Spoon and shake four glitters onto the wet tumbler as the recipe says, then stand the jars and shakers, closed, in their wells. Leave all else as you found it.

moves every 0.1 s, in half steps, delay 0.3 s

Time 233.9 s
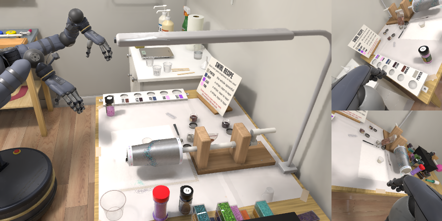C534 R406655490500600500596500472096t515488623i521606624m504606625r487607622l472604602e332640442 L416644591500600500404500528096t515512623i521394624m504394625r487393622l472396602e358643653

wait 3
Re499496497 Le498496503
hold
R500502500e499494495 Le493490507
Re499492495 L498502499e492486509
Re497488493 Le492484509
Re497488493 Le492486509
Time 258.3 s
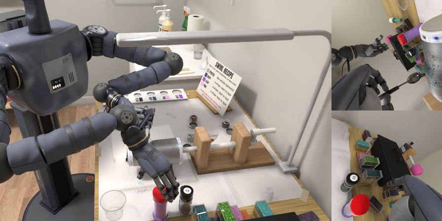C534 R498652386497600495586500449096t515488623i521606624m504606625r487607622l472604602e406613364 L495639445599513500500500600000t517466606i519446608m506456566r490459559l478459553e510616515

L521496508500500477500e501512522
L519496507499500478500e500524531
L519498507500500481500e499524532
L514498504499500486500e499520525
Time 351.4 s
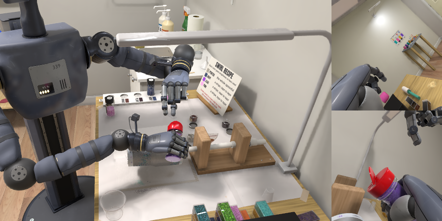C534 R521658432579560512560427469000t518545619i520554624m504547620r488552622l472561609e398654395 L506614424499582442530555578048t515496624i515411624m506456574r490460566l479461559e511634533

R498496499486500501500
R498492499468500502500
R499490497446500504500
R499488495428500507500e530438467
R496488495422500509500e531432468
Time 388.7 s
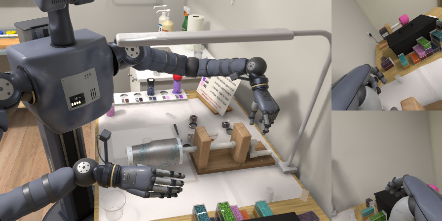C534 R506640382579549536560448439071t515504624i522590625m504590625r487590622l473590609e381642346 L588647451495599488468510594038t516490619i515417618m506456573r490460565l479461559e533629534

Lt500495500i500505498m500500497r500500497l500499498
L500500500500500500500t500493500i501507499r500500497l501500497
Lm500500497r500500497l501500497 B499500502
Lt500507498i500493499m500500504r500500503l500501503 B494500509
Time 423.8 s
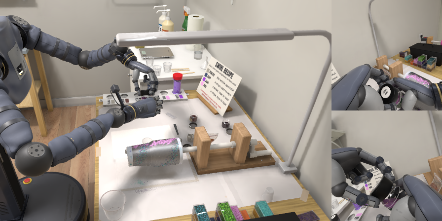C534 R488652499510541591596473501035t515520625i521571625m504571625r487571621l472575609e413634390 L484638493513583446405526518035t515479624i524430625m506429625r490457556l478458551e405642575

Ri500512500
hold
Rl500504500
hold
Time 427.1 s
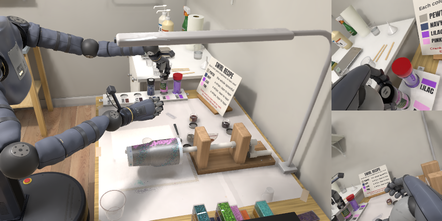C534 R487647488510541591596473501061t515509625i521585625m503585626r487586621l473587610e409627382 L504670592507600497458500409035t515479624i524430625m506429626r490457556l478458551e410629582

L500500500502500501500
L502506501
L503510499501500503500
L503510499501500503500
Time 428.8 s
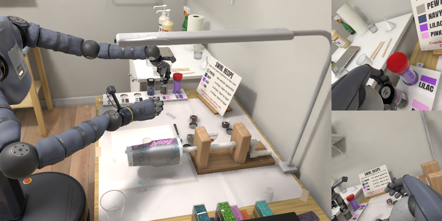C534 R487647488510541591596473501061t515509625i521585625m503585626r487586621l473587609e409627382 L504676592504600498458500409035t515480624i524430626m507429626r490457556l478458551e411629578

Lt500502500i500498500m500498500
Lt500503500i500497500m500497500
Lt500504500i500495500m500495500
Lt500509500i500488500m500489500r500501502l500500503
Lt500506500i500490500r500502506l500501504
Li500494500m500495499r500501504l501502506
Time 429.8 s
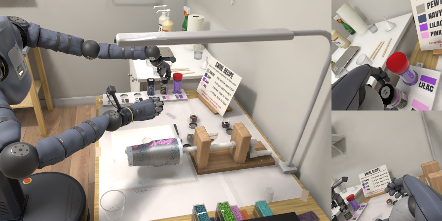C534 R487647488510541591596473501061t515509625i521585625m503585626r487586621l473587610e409627382 L504676592504600498458500409058t515490624i524416626m506416625r490458561l479460556e411630578

L500466500r500500501
L500458500l500501501
L497464501
L499476502
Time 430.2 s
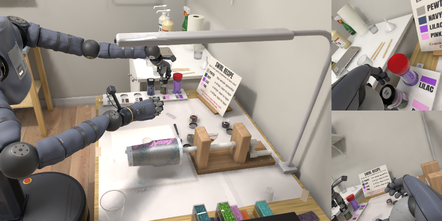C534 R487647488510541591596473501061t515509625i521585625m503585626r487586621l473587609e409627382 L504673592504600498458500409059t515490624i524416626m506416625r490460565l478460559e411628579

L500488500
hold
hold
hold
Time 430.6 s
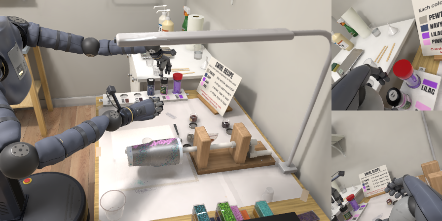C534 R487647488510541591596473501061t515509625i521585625m503585626r487586621l473587609e409627382 L504666592504600498458500409059t515490624i524416626m506416625r490460566l478461560e411626580

Rt500499500i500501501
Rt500494500i501507501m501504500r500492499l500498500
Rt500487500i502514500m502511500r501473489l503479499
Rt500482499i502514500m502517500r502457465l506456483
Rt500485498i502513498m502516499r502467451l506457460
Rm501510499r502486461l504478455
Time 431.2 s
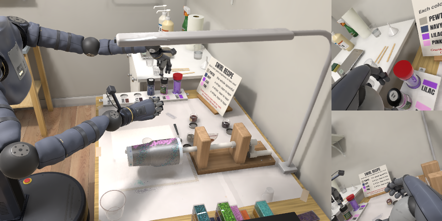C534 R487647488510541591596473501074t515502625i522593626m504590626r488573618l474580610e409627382 L504666592504600498458500409059t515490624i524416626m506416625r490460566l478461560e411626580

Rr501498482l500497471
Rr500500495l500501492
Rt500501500i500499500m500499500r500500498l500501496
R500502507496500500500t500509501i500487501m500490500 L497492498497502498500
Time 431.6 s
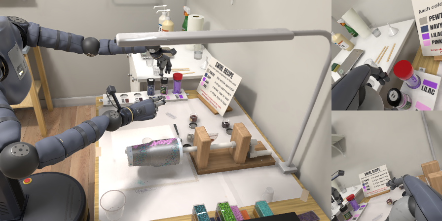C534 R487647488510541591596473501096t515488623i524605624m506606625r490540569l479538566e409627382 L504666592504600498458500409059t515490624i524416626m506416625r490460566l478461560e411626580

R503506523491500499500t500513501i500484501m500488500 L492480490492506498500
R504510547479500499500t500515501i500486500m500488500 L485464482486512496500
R508516568468502499500t500513500i500488500m500488500 L479444473477516495500
R510518579461502499500t500512500i500494500m500488500e576440563 L473434467473520495500e480500540
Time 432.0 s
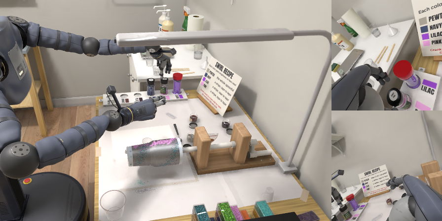C534 R487647489510543590596473502089t515494624i524597625m506600625r490540566l478539560e411626383 L504665591505600496457499410059t515490624i524416626m506416625r490460566l478461560e410627582

R511522582460502501500t500506500i500495500m500495500e575440574 L473430464474522493500
R510516567465500500500t500504500m500495500e559454572 L478440470477518495500
R505512545475500499500t500504500i500497500m500498500r500500499e539466555 L485458479483512497500
R503506523487500499500t501513499i500493500m500494499r500500497l501500498 L491476488489508498500
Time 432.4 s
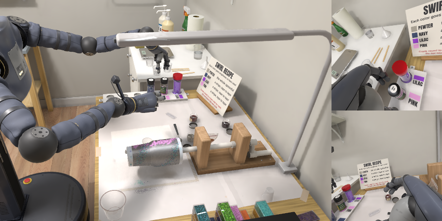C534 R489652503511563577596474507058t515510624i524583625m506584625r490540566l478539560e426615396 L499653584507598479446486417059t515490624i524416626m506416625r490460566l478461560e406628590

R499502509t500504500i500498500m500498500r500500499l501500500 L497492493
Rt500496500i500502500m500500501r500500501l500500501
R500500500 L500500500
Rm500501500
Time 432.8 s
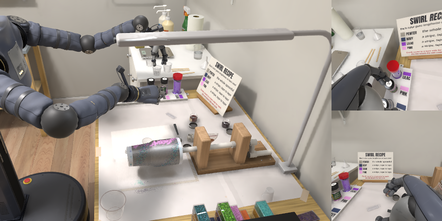C534 R490655512511574566596475512043t515520624i524577625m506579625r490540564l479539558e431610404 L496645580507594468438479424059t515490624i524416626m506416625r490460566l478461560e405628592

B505500498
B517500492
B532500485
B544499478
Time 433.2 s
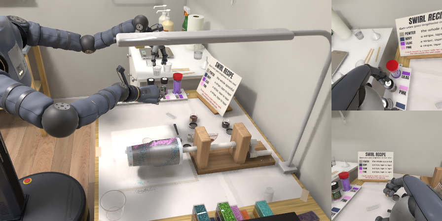C534 R490655512511574566596475512053t515513624i524581625m506581626r490540566l478539560e432610404 L496645579507594468438479424059t515490624i524416626m506416625r490460566l478461560e406628592

R510508499499500502500 L511508497 B552499474
B554499474
B551499477
B542499480
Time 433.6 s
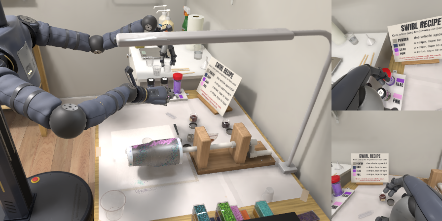C534 R506655506515574566597475506053t515513624i524581625m506581625r490540566l478539560e444610400 L515645573506594467434479427059t515490624i524416626m506416625r490460566l478461560e429628590

B529499486
R495496501 L495496501 B514500494
hold
hold
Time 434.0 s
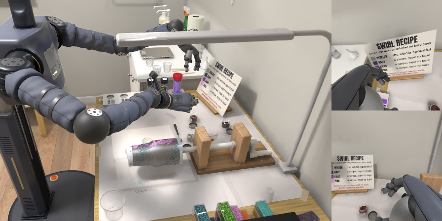C534 R529655496519574564597476500053t515513624i524581625m506581625r490540566l478539560e456610397 L543645563503594467430478432059t515490624i524416626m506416625r490460566l478461560e454628586

hold
hold
hold
hold
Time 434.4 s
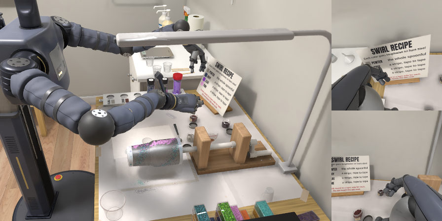C534 R528654497520574564597475500053t515513624i524581625m506581625r490540566l478539560e457610397 L542644563503594467429479432059t515490624i524416626m506416625r490460566l478461560e454628587

hold
R500508507495498501500
R508522517486498503500
R516538528475496506500
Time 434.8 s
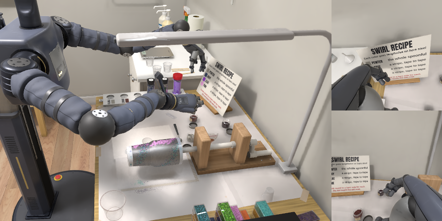C534 R529655497519574564597475500053t515513624i524581625m506581625r490540566l478539560e457610397 L543645563503594467430479432059t515490624i524416626m506416625r490460566l478461560e454628587

R518550539465494507500
R520556548460492508500
R521560550460492508500e543464606
R522562549458492507500
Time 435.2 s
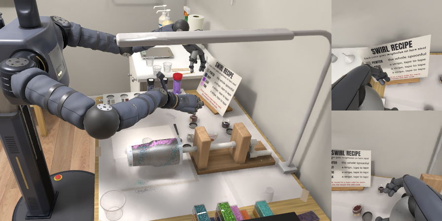C534 R531661501515583554598479505053t515513624i524581625m506581625r490540566l478539560e464606407 L543645563503594467430479432059t515490624i524416626m506416625r490460566l478461560e454628587

R523562547457492509500
R523560547460492508500e514520614
R520554545463492508500e504540605
R511544532473494507500e498534583
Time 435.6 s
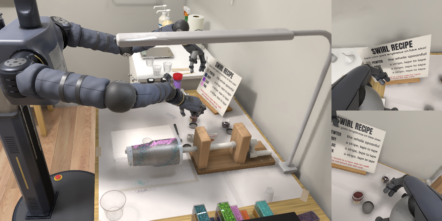C534 R535676510507596526598489517053t515513624i524581625m506581625r490540566l478539560e472601432 L543645563503594467430479432059t515490624i524416626m506416625r490460566l478461560e454628586

R505528522482498503500
R504512509
hold
hold
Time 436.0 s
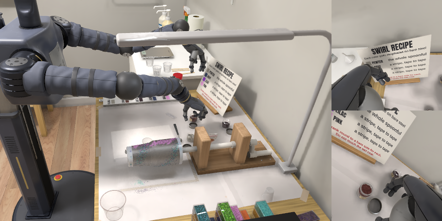C534 R539687518500600501597500523053t515513624i524581625m506581625r490540566l478539560e472607451 L543645563503594467430479432059t515490624i524416626m506416625r490460566l478461560e454628587

hold
R500506500500498500500
R500512500
R500520500
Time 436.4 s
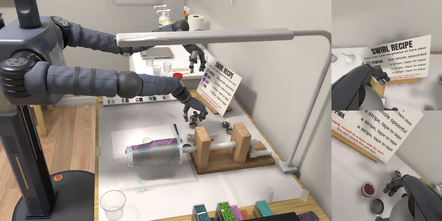C534 R539687519500600500597500523053t515513624i524581625m506581625r490540566l478539560e472608452 L543645563503594467429479432059t515490624i524416626m506416625r490460566l478461560e454628587

R501526498
R500530500
R502528501
R502522501
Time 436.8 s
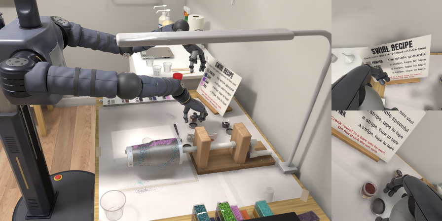C534 R539691519500600500597500524053t515513624i524581625m506581625r490540566l478539560e471611453 L543645563503594467429479432059t515490624i524416626m506416625r490460566l478461560e454628587

R500512500
R500506500
hold
hold
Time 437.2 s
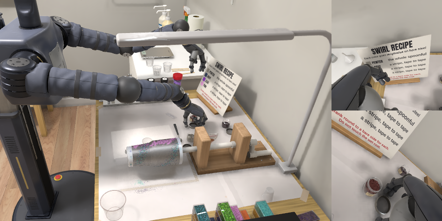C534 R540696519500600500597500524053t515513624i524581625m506581625r490540566l478539560e470614454 L543645563503594467429479432059t515490624i524416626m506416625r490460566l478461560e454628587

Rt500505500i500496500m500496500
Rt500506500i500495500m500495500
R498504499i500495500
Rt500505500i500495500m500495500
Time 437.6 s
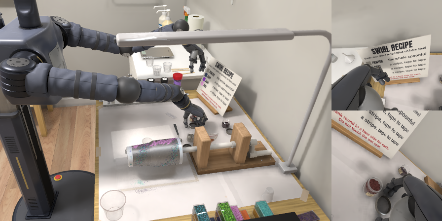C534 R540696519500600500597500524052t515513624i524580625m506581625r490540566l478539560e470614455 L543645563503594467429479432059t515490624i524416626m506416625r490460566l478461560e454628587

Rt500505500i500495500m500495500
Ri500495500m500495500
Rt500505500i500495500m500495500
Rt500505500i500495500m500495500
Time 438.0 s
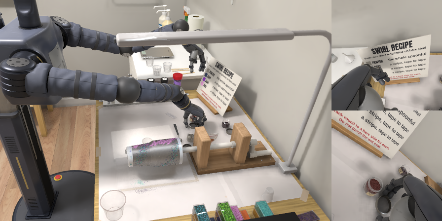C534 R539696519500600500597500524042t515516624i524573625m506574625r490540566l478539560e470614454 L543645563503594467429479432059t515490624i524416626m506416625r490460566l478461560e454628587

Rt500506500i500495500m500495500
Rt500502500i500499500m501500500
Rt501509499i499498499m500498499r500500499l501500499
Rt501515497i499495498m500495498r500500497l501500497
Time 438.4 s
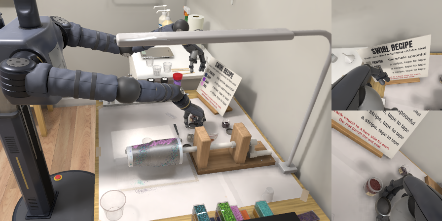C534 R539696519500600500597500524036t515517625i524568626m506569625r490540566l478539560e470614454 L543645563503594467429479432059t515490624i524416626m506416625r490460566l478461560e454628587

R501504498t501519496i499493498m500493497
R501498498t501517497r500500497l501500497
R501492498t501517497i499492499m500492498r500500497
R500480500r500500497l500500498
